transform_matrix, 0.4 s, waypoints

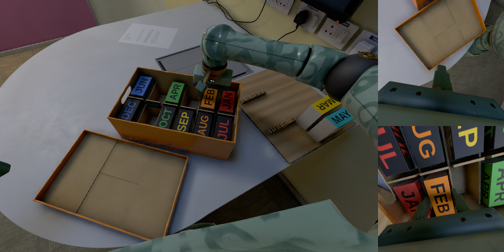R 540 -163 96, 1 -1 -100, 42 91 0, 51. L 339 325 224, -8 -24 -97, -95 -27 14, 0. Base. Head -11 57. Camera 161 -14 544, 53 -11 -84, -20 -98 0
right matrix: -0.905 0.424 0.012 0.540 0.424 0.905 -0.008 -0.163 -0.014 -0.002 -1.000 0.096; gripper: 0.051
left matrix: 0.295 -0.952 -0.077 0.339 -0.932 -0.269 -0.244 0.325 0.212 0.144 -0.967 0.224; gripper: 0.000
base: 0.000 0.000 0.000
head: -0.199 1.001

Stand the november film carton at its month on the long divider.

right matrix: -0.898 0.439 0.006 0.538 0.439 0.898 -0.006 -0.176 -0.008 -0.002 -1.000 0.177; gripper: 0.056
